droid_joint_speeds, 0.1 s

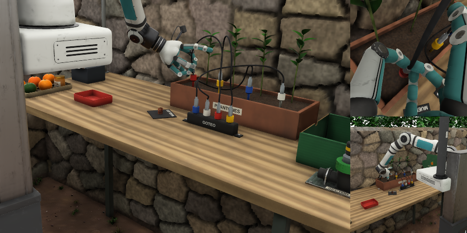R joints -33 67 74 -80 57 -96, 747 200 161, 65 -57 -51, -75 -36 -55, 5, tips 0 -9 130, 90 -29 145, 9 0 128, 2 12 128, -90 -30 144. Torso joints 870. Base. Camera -331 -832 476, 65 69 -33, 73 -68 4

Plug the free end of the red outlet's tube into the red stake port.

[0.00, -0.01, 0.00, 0.01, 0.00, -0.02, 1.00, 0.000, -0.120, 0.095, 0.077, -0.021, -0.051, 0.072, 0.093, 0.080, -0.063, 0.090, 0.079, -0.064, -0.017, -0.045, 0.000, 0.000, 0.000, 0.00]
